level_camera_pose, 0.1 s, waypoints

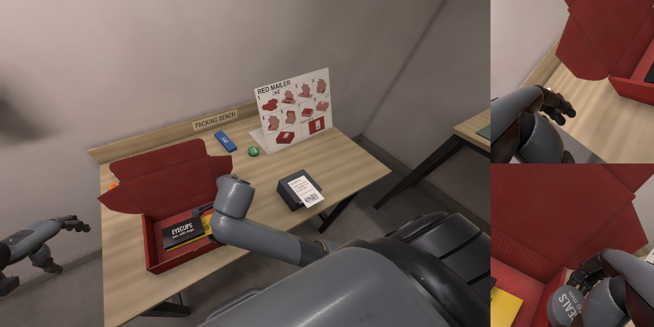R -59 536 299, 2 100 1, -23 0 97, 47, tips 16 14 123, 26 78 125, 6 77 125, -15 71 121. L -448 501 142, -1 100 0, -3 0 -100, 82, tips 16 2 123, 28 -95 125, 6 -96 125, -17 -96 121. Base. Head -24 50. Camera 653, 0 77 64, 100 0 0
R485634325502600501477500597047t500500500i500500500m500500500r500500500 L388625286499600500497500400082t500500500i500500500m500500500r500500500 B500500500 E500500

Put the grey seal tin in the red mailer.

R475635319501600500469500595033t503522497i499487498m500491498 Lt501500500 E501500
